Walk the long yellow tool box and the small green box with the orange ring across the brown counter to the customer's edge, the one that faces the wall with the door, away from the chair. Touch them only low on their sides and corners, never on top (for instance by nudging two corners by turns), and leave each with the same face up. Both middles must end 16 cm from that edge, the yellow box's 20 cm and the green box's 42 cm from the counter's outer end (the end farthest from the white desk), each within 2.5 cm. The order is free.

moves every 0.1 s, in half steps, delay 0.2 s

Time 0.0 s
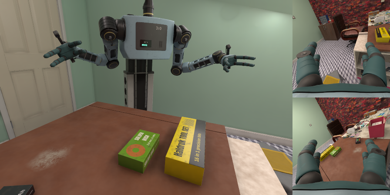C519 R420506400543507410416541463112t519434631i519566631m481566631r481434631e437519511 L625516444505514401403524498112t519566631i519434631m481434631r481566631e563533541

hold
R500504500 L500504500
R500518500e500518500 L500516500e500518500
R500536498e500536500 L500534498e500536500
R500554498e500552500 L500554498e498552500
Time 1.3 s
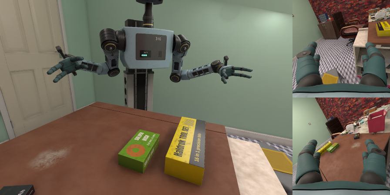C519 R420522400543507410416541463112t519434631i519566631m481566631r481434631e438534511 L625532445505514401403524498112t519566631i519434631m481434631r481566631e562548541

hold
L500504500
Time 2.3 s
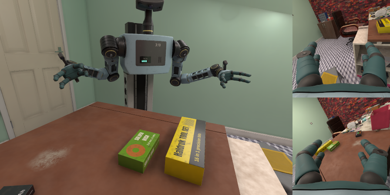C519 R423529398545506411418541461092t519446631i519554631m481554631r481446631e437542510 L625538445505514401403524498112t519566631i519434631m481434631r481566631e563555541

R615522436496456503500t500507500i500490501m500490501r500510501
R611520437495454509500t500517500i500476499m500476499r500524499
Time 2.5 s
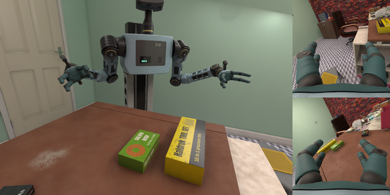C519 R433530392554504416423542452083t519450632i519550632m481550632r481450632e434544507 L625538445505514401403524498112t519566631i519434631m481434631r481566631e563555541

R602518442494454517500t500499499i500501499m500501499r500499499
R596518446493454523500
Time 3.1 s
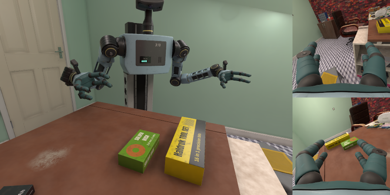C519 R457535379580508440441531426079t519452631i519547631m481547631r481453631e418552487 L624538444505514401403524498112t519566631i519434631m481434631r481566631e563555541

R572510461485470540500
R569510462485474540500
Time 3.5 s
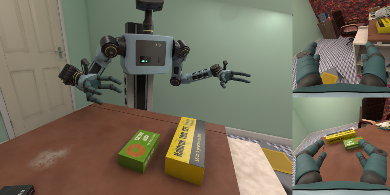C519 R468537374586518452449517416082t519451631i519549631m481549631r481451631e409552471 L624538444505514401403524498112t519566631i519434631m481434631r481566631e563555541

R563508464480482544500
R563508466480484544500e465452397
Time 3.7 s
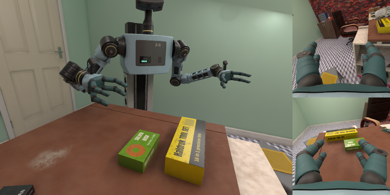C519 R473538371587526457454508412082t519451631i519549631m481549631r481451631e405550463 L624538444505514401403524498112t519566631i519434631m481434631r481566631e563555541

R563508466478486546500
R563508468478488546500
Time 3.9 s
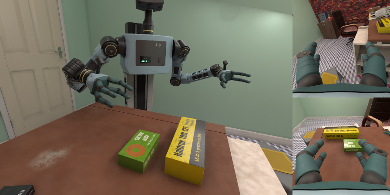C519 R479539367585535461459496409082t519451631i519549631m481549631r481451631e402548455 L624538444505514401403524498112t519566631i519434631m481434631r481566631e563555541

R563508468476492545500
R563510468476494545500
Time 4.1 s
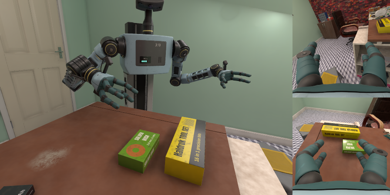C519 R483539365583541462463489408082t519451631i519549631m481549631r481451631e400544447 L624538444505514401403524498112t519566631i519434631m481434631r481566631e563555541

R563512466474496545500
R565514466474496545500
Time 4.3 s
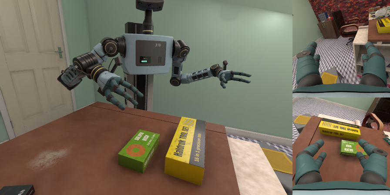C519 R489541362577550461469477408082t519451631i519549631m481549631r481451631e399540439 L624538444505514401403524498112t519566631i519434631m481434631r481566631e563555541

R567516464472498543500
R569518464472498543500
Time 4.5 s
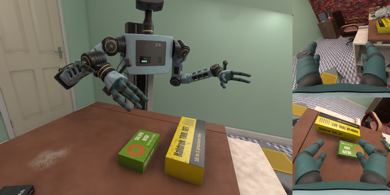C519 R494542359571557459473468409082t519451631i519549631m481549631r481451631e400537431 L624538444505514401403524498112t519566631i519434631m481434631r481566631e563555541

R571522465473500541500
R569524466475500539500
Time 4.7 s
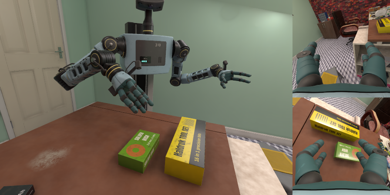C519 R499544356565562455478459412082t519451631i519549631m481549631r481451631e404536424 L625538444505514401403524498112t519566631i519434631m481434631r481566631e563555541

R558522473480502532500
R545516481485502524500
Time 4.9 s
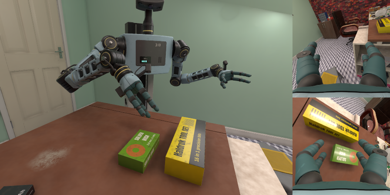C519 R504546353558565451483451415082t519451631i519549631m481549631r481451631e410537419 L625538444505514401403524498112t519566631i519434631m481434631r481566631e563555541

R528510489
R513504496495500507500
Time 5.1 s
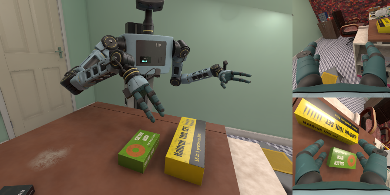C519 R508547351553567448487446417082t519451631i519549631m481549631r481451631e416538415 L625538444505514401403524498112t519566631i519434631m481434631r481566631e563555541

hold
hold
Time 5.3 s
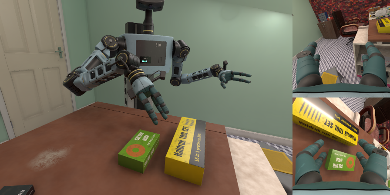C519 R511548350549568446489443419082t519451631i519549631m481549631r481451631e420539413 L625538444505514401403524498112t519566631i519434631m481434631r481566631e563555541

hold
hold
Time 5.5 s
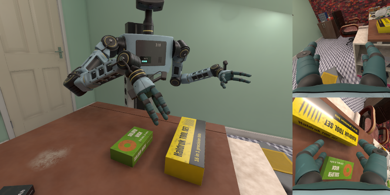C519 R511549350549568445490442419082t519451631i519549631m481549631r481451631e421539412 L625538444505514401403524498112t519566631i519434631m481434631r481566631e563555541

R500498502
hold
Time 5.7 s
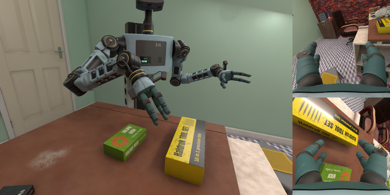C519 R511549350549568445490442419082t519451631i519549631m481549631r481451631e421539412 L625538444505514401403524498112t519566631i519434631m481434631r481566631e563555541

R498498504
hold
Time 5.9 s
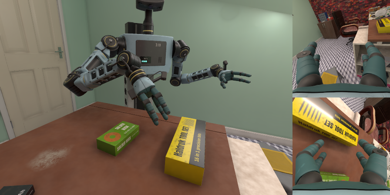C519 R511549350549568445490442419082t519451631i519549631m481549631r481451631e421539412 L625538444505514401403524498112t519566631i519434631m481434631r481566631e563555541

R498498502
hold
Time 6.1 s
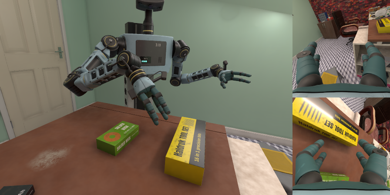C519 R511549350549568445490442419082t519451631i519549631m481549631r481451631e421539412 L625538444505514401403524498112t519566631i519434631m481434631r481566631e563555541

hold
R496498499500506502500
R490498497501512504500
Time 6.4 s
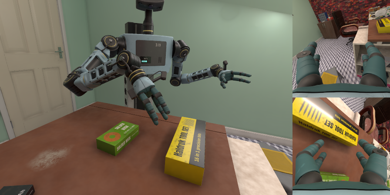C519 R511548350549568445490442419082t519451631i519549631m481549631r481451631e421539412 L625538444505514401403524498112t519566631i519434631m481434631r481566631e563555541

R483496492505524507500
R477494487507534511500
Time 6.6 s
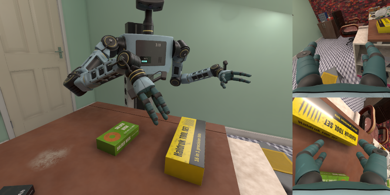C519 R511548350548568445489442419082t519451631i519549631m481549631r481451631e421539412 L625538444505514401403524498112t519566631i519434631m481434631r481566631e563555541

R476494485508542513500
R474494485510546515500
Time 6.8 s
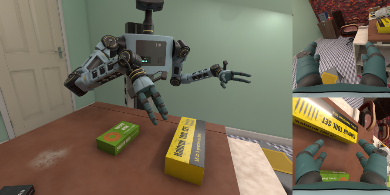C519 R510548349543570443485443419082t519451631i519549631m481549631r481451631e422539412 L625538444505514401403524498112t519566631i519434631m481434631r481566631e563555541

R475496487510548515500
R475494487510550515500
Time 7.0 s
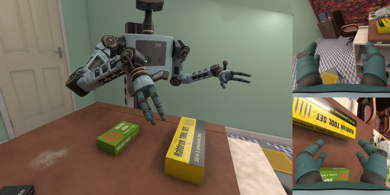C519 R508548348534573440478444420082t519451631i519549631m481549631r481451631e425539410 L625538444505514401403524498112t519566631i519434631m481434631r481566631e563555541

R477496487512550518500
R477494487512550518500
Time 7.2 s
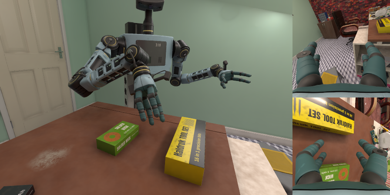C519 R506548347526575439473445421082t519451631i519549631m481549631r481451631e428539409 L625538444505514401403524498112t519566631i519434631m481434631r481566631e563555541

R479496487512550518500
R479496487510550515500
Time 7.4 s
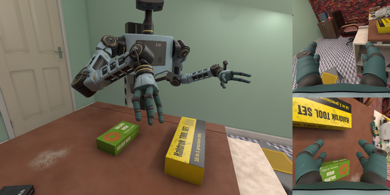C519 R504548345515577438464446424082t519451631i519549631m481549631r481451631e433538407 L625538444505514401403524498112t519566631i519434631m481434631r481566631e563555541

R479496487510550515500
R478498485510550517500
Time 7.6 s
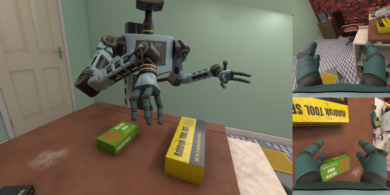C519 R502548344500580441455447428082t519451631i519549631m481549631r481451631e438537405 L625538444505514401403524498112t519566631i519434631m481434631r481566631e563555541

R478498485510550517500e546458470
R480500485512548518500e524422455
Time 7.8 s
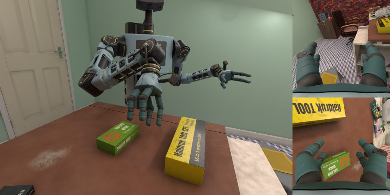C519 R500547343489582444448447433082t519451631i519549631m481549631r481451631e442536403 L625538444505514401403524498112t519566631i519434631m481434631r481566631e563555541

R476500485510548515500e509400449
R472504482510550515500e510392453
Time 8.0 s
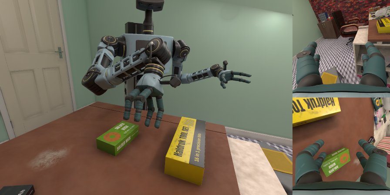C519 R498548342478583448442446439082t519451631i519549631m481549631r481451631e447534401 L625538444505514401403524498112t519566631i519434631m481434631r481566631e563555541

R468510482510550515500e523406465
R468518482510548515500e533430478
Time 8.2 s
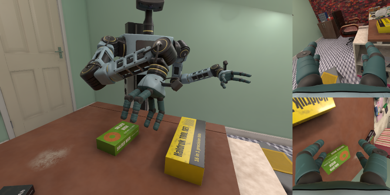C519 R497548341470583453439445443082t519451631i519549631m481549631r481451631e448527397 L625538444505514401403524498112t519566631i519434631m481434631r481566631e563555541

R473534487509536511500e528462489
R480548495505522505500
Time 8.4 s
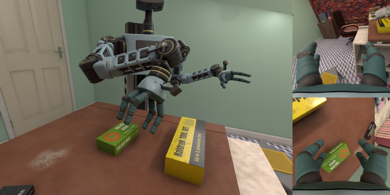C519 R495549340461582459434444450082t519451631i519549631m481549631r481451631e449519394 L625538444505514401403524498112t519566631i519434631m481434631r481566631e563555541

R484556502
R483556510
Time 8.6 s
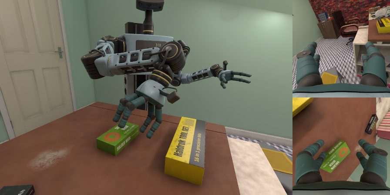C519 R492552338452582468430442458082t519451631i519549631m481549631r481451631e451515393 L625538444505514401403524498112t519566631i519434631m481434631r481566631e563555541

R472544515
R463530520500498500500
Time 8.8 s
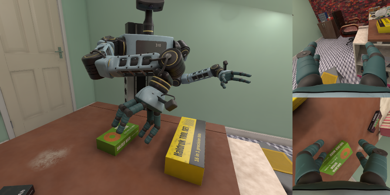C519 R491556338451582470429442459082t519451631i519549631m481549631r481451631e452515393 L625538444505514401403524498112t519566631i519434631m481434631r481566631e563555541

R453516524500486500500
R444506527500472500500
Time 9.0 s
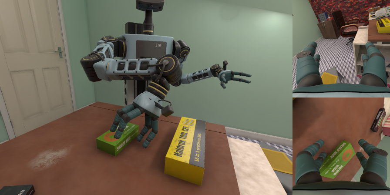C519 R490559339451582470429442459082t519451631i519549631m481549631r481451631e450517394 L625538444505514401403524498112t519566631i519434631m481434631r481566631e563555541

R436502528500458500500
R432500528500452500500
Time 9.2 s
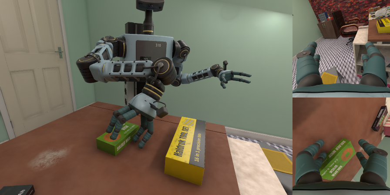C519 R487561341451582469430442458082t519451631i519549631m481549631r481451631e446519394 L625538444505514401403524498112t519566631i519434631m481434631r481566631e563555541

R431500521500450500500
R433500518502452500500e391478533
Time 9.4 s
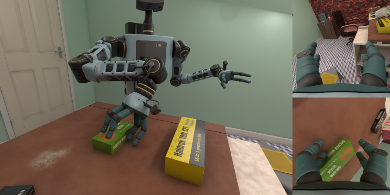C519 R482561343455582464434442452082t519451631i519549631m481549631r481451631e438520395 L625538444505514401403524498112t519566631i519434631m481434631r481566631e563555541

R446498511502460500500
R461498509502472500500
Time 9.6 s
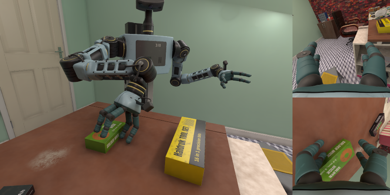C519 R476561344462582457443442441082t519451631i519549631m481549631r481451631e428519397 L625538444505514401403524498112t519566631i519434631m481434631r481566631e563555541

R477498505500484500500
R488500502500492500500
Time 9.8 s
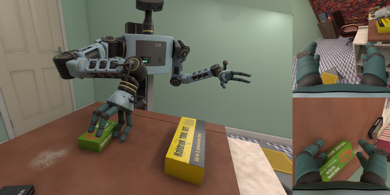C519 R471561345467582453450442435082t519451631i519549631m481549631r481451631e421517400 L625538444505514401403524498112t519566631i519434631m481434631r481566631e563555541

hold
hold
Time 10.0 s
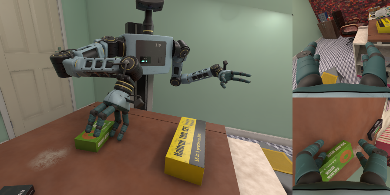C519 R470561346469582452453443433082t519451631i519549631m481549631r481451631e417516401 L625538444505514401403524498112t519566631i519434631m481434631r481566631e563555541

hold
R500498502
